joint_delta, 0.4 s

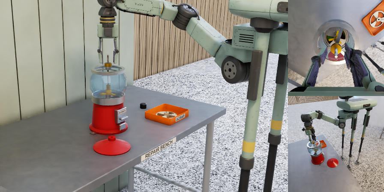R joints 20 118 -84 80 -63 100 108, 717 230 311, 0 0 -100, -69 -72 0, 46. Torso joints 610. Base. Camera -368 1381 645, 58 -75 -30, -79 -62 2

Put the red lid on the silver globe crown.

R477511543461500556481499 B500500500
